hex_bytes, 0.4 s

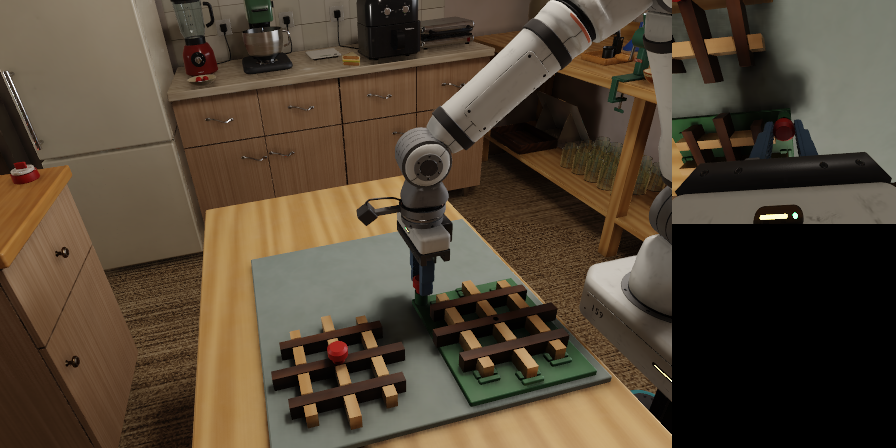R 102 487 617, 0 100 0, -21 0 98, 29. Base. Camera 554, -4 51 86, 100 9 0

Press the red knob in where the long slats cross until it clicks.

7F97FB6BE800800800FFF800800800
